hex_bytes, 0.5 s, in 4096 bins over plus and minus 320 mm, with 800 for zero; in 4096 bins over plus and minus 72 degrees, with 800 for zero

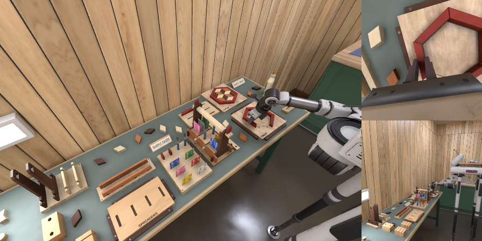R 391 761 716, -14 97 22, 82 0 57, 17. Base. Camera 809, -3 72 69, 100 4 0

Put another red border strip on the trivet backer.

7E77FF84E800800800E8E800800800
